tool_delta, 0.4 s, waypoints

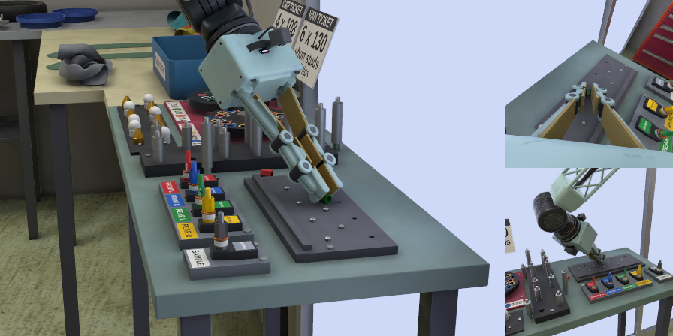R 95 367 1127, 49 71 -51, -73 0 -69, 14. Camera 1208, 0 29 96, 100 0 0

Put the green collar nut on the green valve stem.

R526525458484476465496
